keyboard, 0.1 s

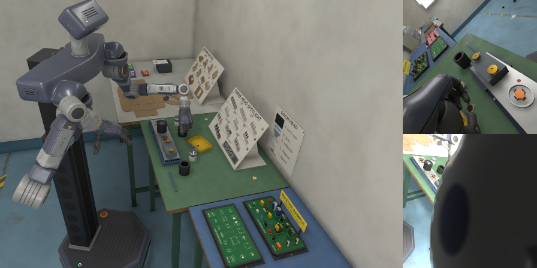R -288 738 944, 1 100 0, 76 -1 65, 96, tips 15 -12 123, 21 106 124, 4 106 125, -13 107 122, -28 104 102. L -41 1019 1457, -1 100 0, -13 0 99, 10, tips 17 -29 107, 18 -64 108, 6 -44 68, -10 -41 60, -21 -40 54. Base. Camera 1106, 4 57 82, 100 -7 0

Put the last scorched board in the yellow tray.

L> d13 f2 q5 x4 thumb 0 -1 -1 index 0 0 -1 middle 0 0 -2 ring -1 -1 -1
